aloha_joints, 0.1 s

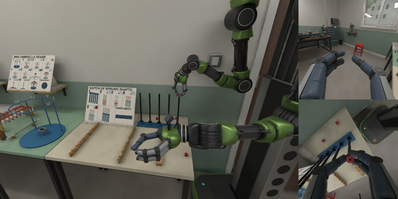R joints 0 -19 139 -24 -86 -145, 369 -262 992, 3 1 -100, -77 64 -2, 5, tips 0 -11 143, 12 10 145, -12 13 146. L joints 12 -12 108 66 -25 26, 602 332 1045, 87 49 -8, 49 -87 -3, 16, tips 0 17 146, 12 -16 147, -12 -16 146. Torso joints 699. Base. Camera 562 679 1364, 1 -92 -40, -100 -1 -2
[0.212, -0.216, 1.892, 1.149, -0.441, 0.458, 0.13, 0.000, 0.017, 0.146, 0.012, -0.016, 0.147, -0.012, -0.016, 0.146, -0.003, -0.335, 2.430, -0.417, -1.502, -2.532, 0.04, 0.000, -0.011, 0.143, 0.012, 0.010, 0.145, -0.012, 0.013, 0.146, 0.699, 0.000, 0.000, 0.000]

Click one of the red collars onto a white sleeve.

[0.210, -0.214, 1.893, 1.139, -0.440, 0.468, 0.13, 0.000, 0.017, 0.146, 0.012, -0.016, 0.147, -0.012, -0.015, 0.146, -0.001, -0.344, 2.405, -0.417, -1.476, -2.522, 0.00, 0.000, 0.017, 0.126, 0.012, -0.011, 0.134, -0.012, -0.012, 0.134, 0.698, 0.000, 0.000, 0.000]
